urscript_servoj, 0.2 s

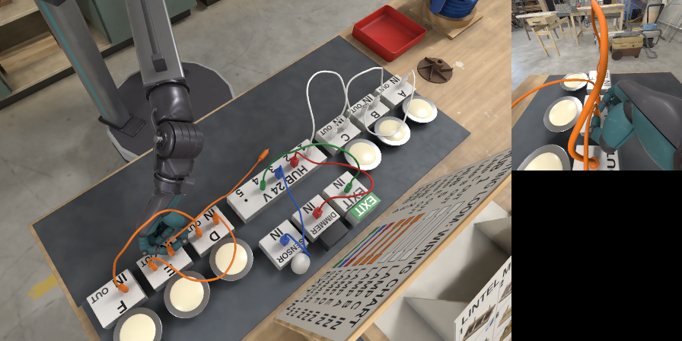R joints 45 77 250 -38 -45 117, 609 -657 58, 57 -29 -77, -59 -79 -14, 0, tips 18 38 104, 19 59 103, 7 32 71, -8 29 67, -17 29 62. Torso joints 685. Base. Camera 847 -764 769, -22 43 -87, 88 48 1
servoj([0.7851, 1.3439, 0.250, -0.6579, -0.7796, 2.0476])
rq_move(255)
set_thumb([0.018, 0.038, 0.104])
set_index([0.019, 0.059, 0.103])
set_middle([0.007, 0.032, 0.071])
set_ring([-0.008, 0.029, 0.067])
set_little([-0.017, 0.029, 0.062])
set_torso([0.685])
set_base([0.000, 0.000, 0.0000])

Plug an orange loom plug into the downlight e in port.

servoj([0.7843, 1.3433, 0.250, -0.6598, -0.7816, 2.0520])
set_thumb([0.020, 0.054, 0.093])
set_index([0.022, 0.045, 0.093])
set_ring([-0.008, 0.029, 0.065])
set_little([-0.016, 0.030, 0.064])
set_base([0.000, 0.000, -0.0001])
